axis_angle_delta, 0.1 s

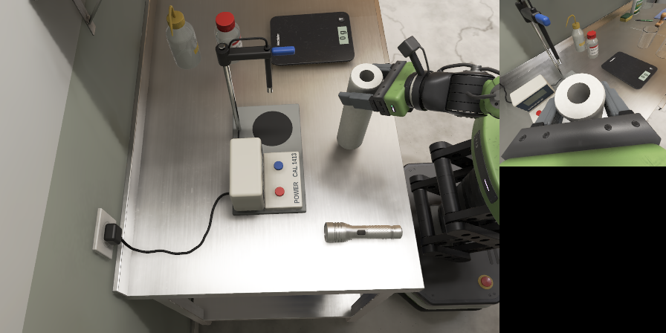R 433 -61 229, 70 -50 -51, -58 -82 0, 65. Camera 591 451 971, 7 -42 -90, -100 1 -8

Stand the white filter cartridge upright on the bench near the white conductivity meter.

position: -0.1 0.1 -1.7; rotation: 0.41 0.91 -0.11 0.2; gripper: 5.9
